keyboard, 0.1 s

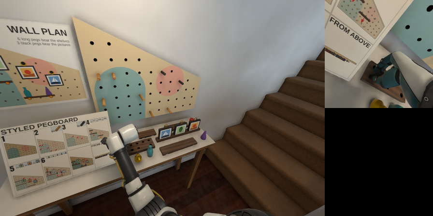R -175 580 480, 0 100 0, -42 0 91, 9, tips 15 35 125, 24 58 126, 6 59 125, -10 40 66, -22 39 59. Base. Head -40 26. Camera 648, 4 52 85, 100 -8 0

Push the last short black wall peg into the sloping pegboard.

> x9 thumb 0 6 -2 index -1 -2 -2 middle 0 0 -2 ring 0 0 -2 little 0 0 -1
